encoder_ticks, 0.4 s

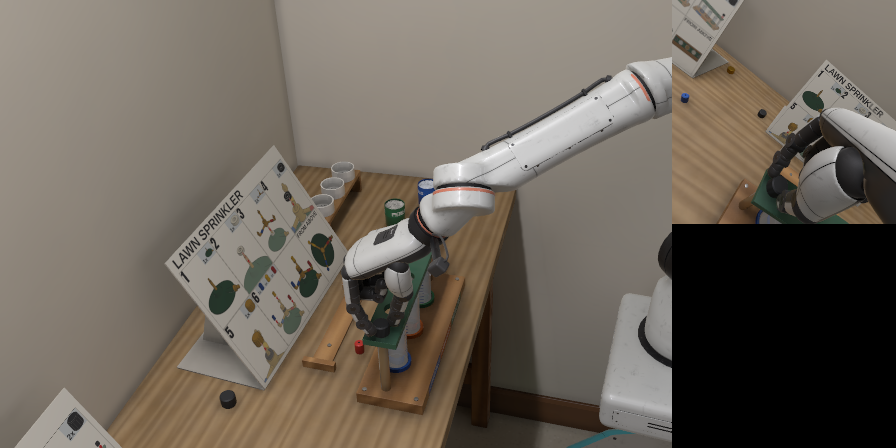R joints -36 -1 113 -41 46 36, 536 288 183, 0 0 -100, 99 10 0, 1, tips 6 49 177, 36 80 178, 10 63 99, -14 59 88, -31 57 79. Torso joints 431. Base. Camera 147 1163 1046, 38 -73 -57, -91 -40 -9
1634,2032,3329,1580,2570,2462,1,6,49,177,36,80,178,10,63,99,-14,59,88,-31,57,79,431,0,0,2048

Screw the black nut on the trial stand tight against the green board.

1634,2032,3329,1579,2571,2463,0,23,58,173,26,73,174,10,63,98,-14,59,87,-30,57,79,431,0,0,2048
